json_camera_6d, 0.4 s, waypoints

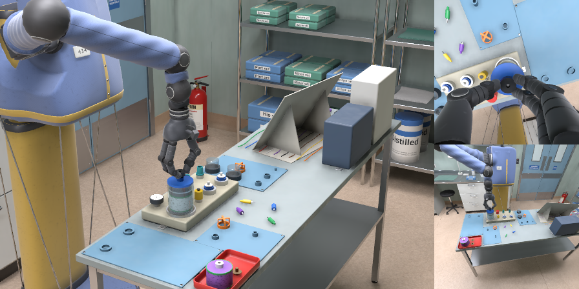R -115 79 2183, 0 92 38, -79 24 -57, 21, tips 0 -22 176, 15 21 178, -15 21 177. Base. Camera 1052, 0 -92 -38
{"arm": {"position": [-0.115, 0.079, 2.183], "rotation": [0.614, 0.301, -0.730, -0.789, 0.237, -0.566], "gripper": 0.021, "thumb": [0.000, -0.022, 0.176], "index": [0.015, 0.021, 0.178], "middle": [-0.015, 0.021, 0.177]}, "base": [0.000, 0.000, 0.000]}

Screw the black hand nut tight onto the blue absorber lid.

{"arm": {"position": [-0.114, 0.079, 2.182], "rotation": [-0.157, 0.381, -0.911, -0.988, -0.057, 0.146], "gripper": 0.006, "thumb": [0.000, 0.005, 0.163], "index": [0.015, -0.001, 0.169], "middle": [-0.015, 0.002, 0.170]}, "base": [0.000, 0.000, 0.000]}
